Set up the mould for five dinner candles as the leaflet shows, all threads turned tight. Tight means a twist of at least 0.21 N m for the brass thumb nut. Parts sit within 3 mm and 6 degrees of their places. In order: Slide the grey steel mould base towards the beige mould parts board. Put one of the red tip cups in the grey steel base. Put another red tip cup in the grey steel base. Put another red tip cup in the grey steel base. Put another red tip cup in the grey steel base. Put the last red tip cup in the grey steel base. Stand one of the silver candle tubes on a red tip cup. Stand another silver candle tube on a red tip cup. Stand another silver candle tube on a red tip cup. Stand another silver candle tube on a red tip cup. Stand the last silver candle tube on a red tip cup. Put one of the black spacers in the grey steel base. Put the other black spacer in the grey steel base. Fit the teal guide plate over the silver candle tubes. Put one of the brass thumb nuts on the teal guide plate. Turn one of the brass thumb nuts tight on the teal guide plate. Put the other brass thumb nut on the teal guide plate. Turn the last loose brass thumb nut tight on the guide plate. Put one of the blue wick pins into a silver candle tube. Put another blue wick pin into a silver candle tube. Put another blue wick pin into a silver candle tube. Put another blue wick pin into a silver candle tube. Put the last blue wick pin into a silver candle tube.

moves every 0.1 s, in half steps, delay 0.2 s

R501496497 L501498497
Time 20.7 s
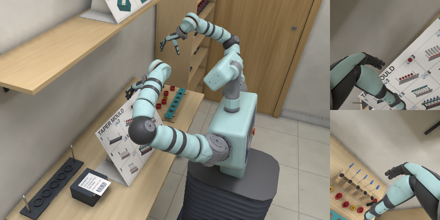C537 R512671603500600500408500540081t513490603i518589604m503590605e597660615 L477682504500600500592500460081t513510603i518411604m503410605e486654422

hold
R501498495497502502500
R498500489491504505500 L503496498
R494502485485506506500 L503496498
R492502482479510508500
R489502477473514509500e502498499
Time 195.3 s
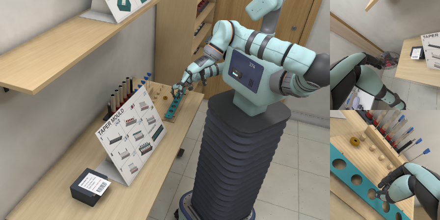C537 R527750609501600500405501533004t513530605i518546606m503546606e619691621 L526628450500600500586500550081t513510603i518411604m503410605e607591420

Rt500483500i500521500m500517500
Rt500483500i500519500m500517500
hold
Ri500506499m500507499
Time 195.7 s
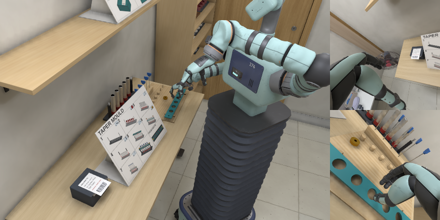C537 R527750609501600500405501533034t513516605i518563606m503563606e619691621 L526628450500600500586500550081t513510603i518411604m503410605e607591420

hold
hold
hold
hold
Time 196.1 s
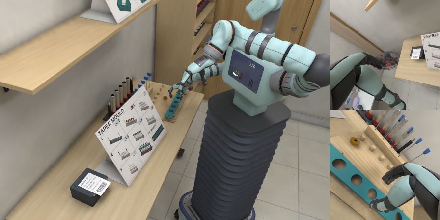C537 R527750609501600500405501533052t513507605i518572605m503572605e619691621 L526628450500600500586500550081t513510603i518411604m503410605e607591420

R504488495500498500500
R511476491500494500500
R514484487500494500500
R517500485500494500500
R508516493500498500500
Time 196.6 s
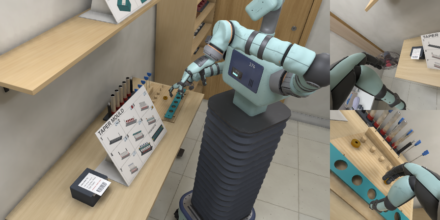C537 R529748608501600500405501530053t513507605i518572605m503572605e621689622 L526628450500600500586500550081t513510603i518411604m503410605e607591420

R492530507501504502500
R486534513501506502500
R486530513500506500500
R490516506
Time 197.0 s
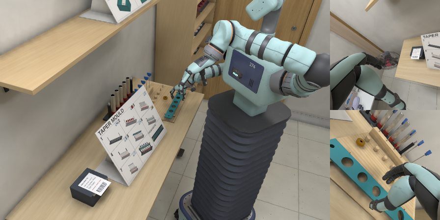C537 R529753608500600500405500530053t513507605i518572605m503572605e620691619 L526628450500600500586500550081t513510603i518411604m503410605e607591420

R497504502
hold
hold
hold
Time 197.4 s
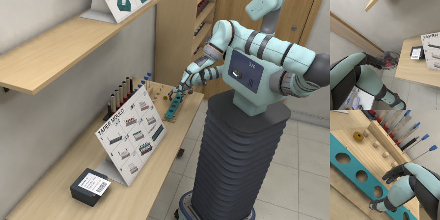C537 R527756609500600500405500532053t513507605i518572605m503572605e619693619 L526628451500600500586500550081t513510603i518411604m503410605e607591420

hold
R500502500
R500508500500502500500
R500510500
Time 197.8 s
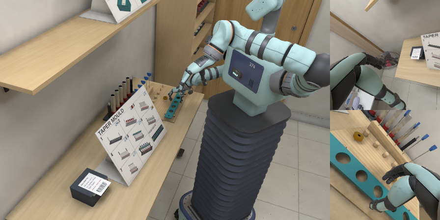C537 R527756609500600500405500532053t513507605i518572605m503572605e619693619 L526628450500600500586500550081t513510603i518411604m503410605e607591420

R500508500t500503500i500497500m500497500
R500506500t500505500i500494500m500495500
hold
R500500500t500504500i500495500m500495500
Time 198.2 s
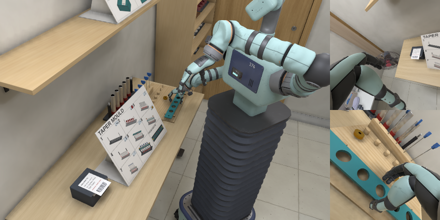C537 R527759609500600500406500533050t513508605i518571605m503571605e618694618 L526628450500600500586500550081t513510603i518411604m503410605e607591420

Rt500504500i500495500m500495500
Rt500499500i500495500m500495500
R502494499t500501500i500499500m500501500
R502484499t500506499i500498500m500501500
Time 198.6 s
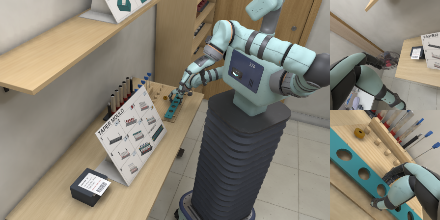C537 R527759609500600500406500533042t513511605i518565605m503565605e618694618 L526628450500600500586500550081t513510603i518411604m503410605e607591420

R500470500t501512499i500497500m500499500
R500458500t501512498i500494499m500497499
R500454500t501510499m500496499
R500470500t501511499i500491499m500494499
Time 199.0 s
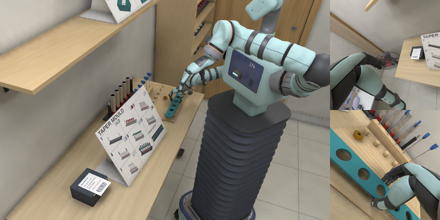C537 R527755609500600500406500533041t513513604i518565605m503566605e619692619 L526628450500600500586500550081t513510603i518411604m503410605e607591420

R502488499
hold
hold
hold
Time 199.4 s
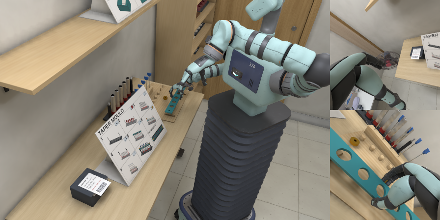C537 R527750609500600500406500533040t513512605i518564605m503565605e620691619 L526628450500600500586500550081t513510603i518411604m503410605e607591420

hold
R488480507e486496520
R473460513499500498500
R456446519500498496500
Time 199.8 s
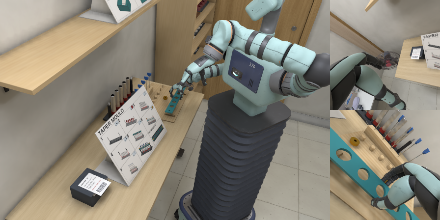C537 R527750610500600500406500533040t513512605i518564605m503564605e619691621 L526628450500600500586500550081t513510603i518411604m503410605e607591420

R441436523499498494500
R431432524499496494500
R426432520500496493500
R421434516499498491500
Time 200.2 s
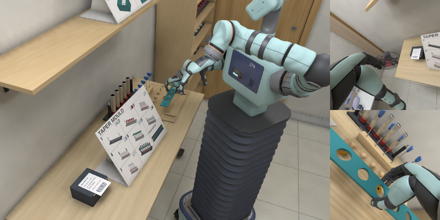C537 R516738614504600499405504532040t513512605i518564605m503564605e605691632 L526628451500600500586500550081t513510603i518411604m503410605e607591420

R418436511499498491500
R415438506499498491500
R413442502499500491500
R412448496500500493500
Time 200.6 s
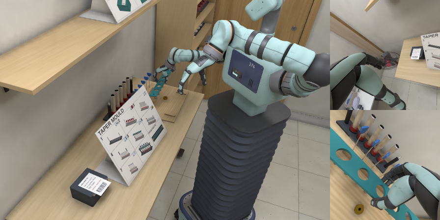C537 R498724617511599498405511530040t513512605i518564605m503564605e580690640 L526628451500600500586500550081t513510603i518411604m503410605e607591420

R409454491499500494500
R408460485498502492500
R407468480499502491500
R407478476499502494500
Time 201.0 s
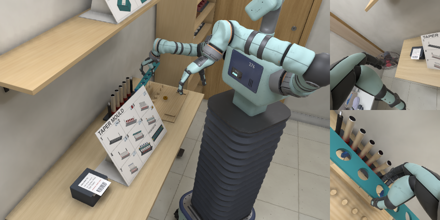C537 R478714616518598497406518530040t513512605i518564605m503564605e554683642 L526628451500600500586500550081t513510603i518411604m503410605e607591420

R406488470499502494500
R410506465499502494500e409498440
R417524461500502496500
R431542462499502498500
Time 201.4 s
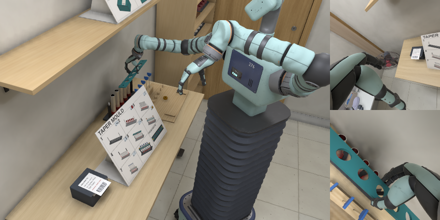C537 R456711611525597496408525531040t513512605i518564605m503564605e531679632 L525628451501600500586500550081t513510603i518411604m503410605e608591420

R450554467
R473554478
R491544489
R501526495
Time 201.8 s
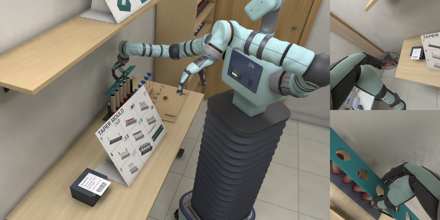C537 R442720603527596495410528533040t513512605i518564605m503564605e522681620 L525628450501600500586499550081t513510603i518411604m503410605e608591420

hold
hold
hold
hold
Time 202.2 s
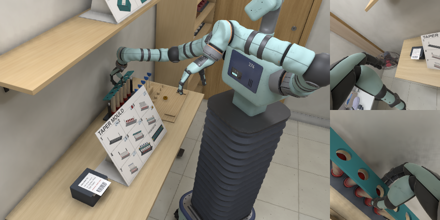C537 R441725603527596495409527532040t513512605i518564605m503564605e522683619 L526628451500600500586500550081t513510603i518411604m503410605e608591420

hold
R506496499
R506494499
hold
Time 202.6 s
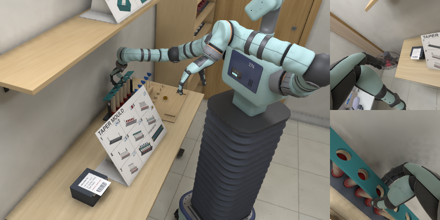C537 R441726603526596495409527532040t513512605i518564605m503564605e522683619 L525628450501600500586499550081t513510603i518411604m503410605e608591420

hold
R503496498
hold
R503496498499500498500
hold
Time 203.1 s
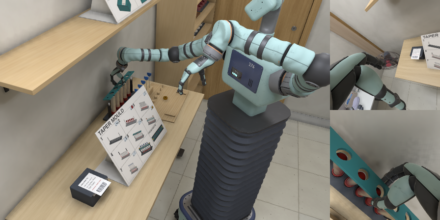C537 R441725602526596495409526532040t513512605i518564605m503564605e522683619 L526628451501600500586500550081t513510603i518411604m503410605e608591420

hold
R504502500
R506506499
R508502498
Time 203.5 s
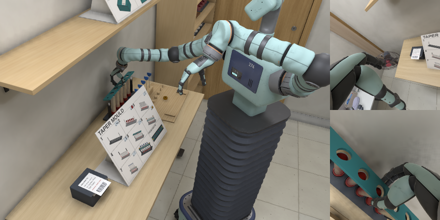C537 R441726602527596495409527532040t513512605i518564605m503564605e522683619 L526628451501600500586499550081t513510603i518411604m503410605e608591420

R508496498
R508496498
R510496497501500506500t500512498m501497499
R510496497505500516500
